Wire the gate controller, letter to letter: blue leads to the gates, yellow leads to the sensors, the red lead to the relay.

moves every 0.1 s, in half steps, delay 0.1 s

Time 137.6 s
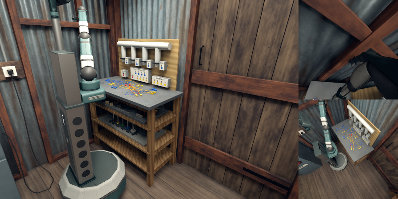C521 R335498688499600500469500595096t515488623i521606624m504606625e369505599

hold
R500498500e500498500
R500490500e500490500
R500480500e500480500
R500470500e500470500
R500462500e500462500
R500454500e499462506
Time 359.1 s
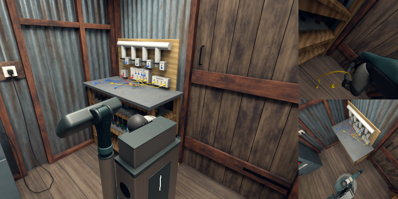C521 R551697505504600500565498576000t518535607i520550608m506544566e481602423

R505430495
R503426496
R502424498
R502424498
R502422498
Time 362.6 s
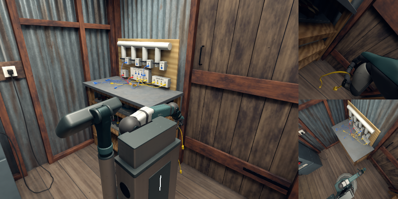C521 R553656504503600500566498575000t518535607i520550608m506544566e473600415

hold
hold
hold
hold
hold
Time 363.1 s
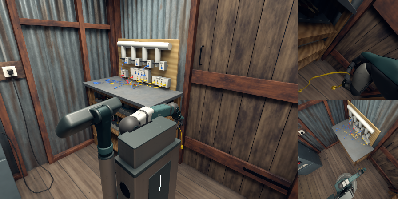C521 R553656504503600500566498575000t518535607i520550608m506544566e473600415

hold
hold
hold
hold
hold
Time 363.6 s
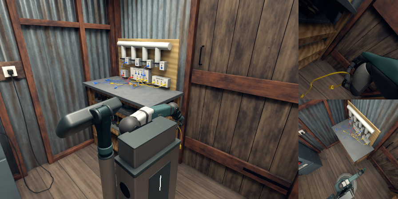C521 R553656504503600500566498575000t518535607i520550608m506544566e473600415

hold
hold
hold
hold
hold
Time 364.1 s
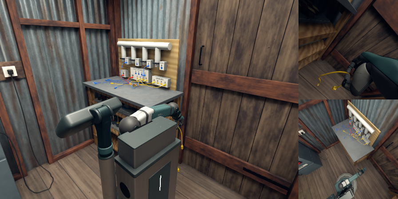C521 R553656504503600500566498575000t518535607i520550608m506544566e473600415

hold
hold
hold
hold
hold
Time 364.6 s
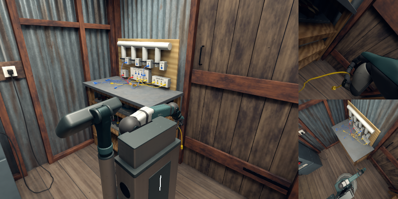C521 R553656504503600500566498575000t518535607i520550608m506544566e473600415

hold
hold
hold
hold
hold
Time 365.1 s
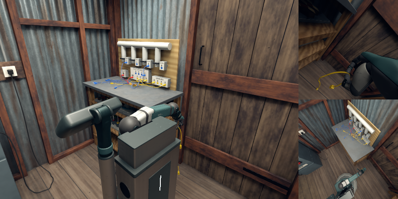C521 R553656504503600500566498575000t518535607i520550608m506544566e473600415

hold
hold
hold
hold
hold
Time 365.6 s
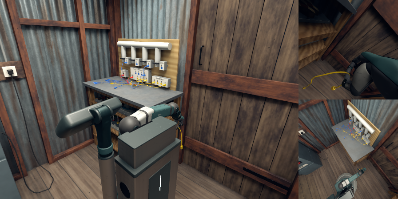C521 R553656504503600500566498575000t518535607i520550608m506544566e473600415

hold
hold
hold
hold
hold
